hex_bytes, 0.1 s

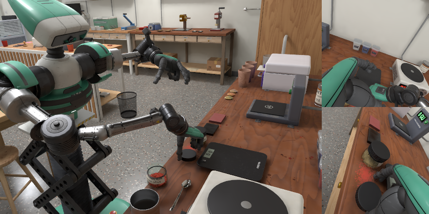R 80 541 806, 1 100 0, 75 -1 66, 83, tips 15 -1 125, 23 97 127, 6 97 126, -10 40 66, -21 39 59. L 25 281 884, -3 56 -83, -100 1 5, 96, tips 15 9 124, 24 -102 125, 6 -102 125, -10 -40 66, -22 -39 60. Camera 564, -2 40 92, 100 5 0

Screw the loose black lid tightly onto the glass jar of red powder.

7F97FD8088008008001638008008007FF7F0804800800800800800800800800800800800800800800800000800800800800800800800800800800800800800800800
